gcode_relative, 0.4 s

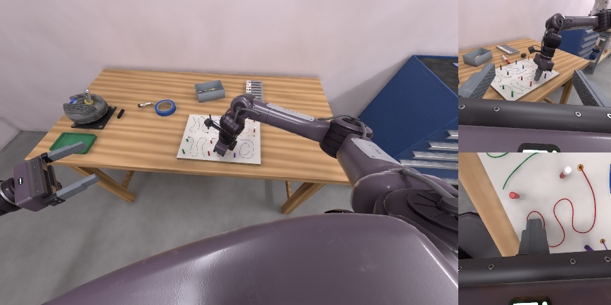R 530 -99 43, 18 21 -96, 77 -64 0, 0. L 422 260 305, 37 -93 -7, -93 -37 1, 110. Camera 123 -18 660, 53 -16 -83, -29 -96 0

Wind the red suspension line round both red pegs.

T1 G91 G1 X3.5 Y0.9 Z0.0 A0.3 B-0.5 C0.1 S0.0
T2 G91 G1 X-0.1 Y0.1 Z0.0
